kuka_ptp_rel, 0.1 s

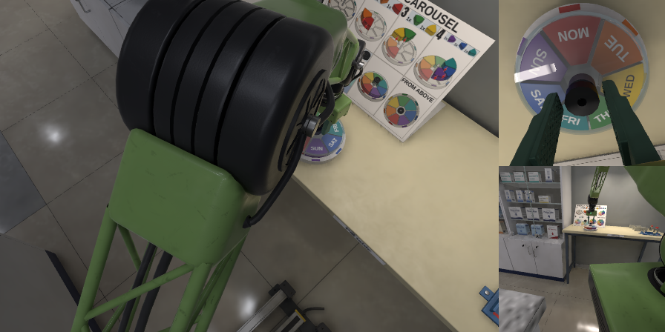R joints -4 47 88 0 45 -159, 954 58 866, 1 0 -100, 30 95 0, 42. Torso joints 580. Base. Camera 469 -68 1596, 36 26 -90, 53 -84 -3

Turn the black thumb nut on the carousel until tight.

; hold
